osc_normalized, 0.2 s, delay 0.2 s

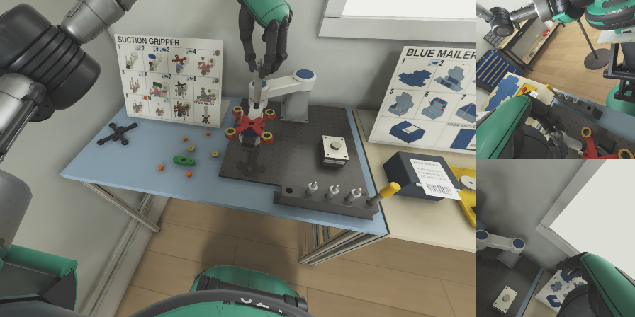R 478 -213 498, 0 -1 -100, 100 0 0, 96, tips 15 -12 123, 21 106 124, 4 106 125, -13 107 122, -28 104 102. L 500 46 308, 0 -1 -100, 52 86 -1, 13, tips 15 -31 124, 24 -60 126, 6 -59 125, -11 -43 56, -22 -42 51. Base. Head 11 45. Camera 139 16 482, 59 14 -80, 19 -98 -3

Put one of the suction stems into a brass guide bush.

[0.000, 0.000, 0.000, 0.000, 0.000, 0.000, -1.00, 0.000, 0.000, 0.000, 0.000, 0.000, 0.000, 0.000, 0.000, 0.000, 0.000, 0.000, 0.000, 0.000, 0.000, 0.000, 0.131, 0.122, -0.106, -0.006, -0.001, 0.099, 0.99, 0.000, 0.000, 0.000, 0.000, 0.000, 0.000, 0.000, 0.000, 0.000, 0.000, 0.000, 0.000, 0.000, 0.000, 0.000, 0.000, 0.000, 0.000, 0.000, 0.000]
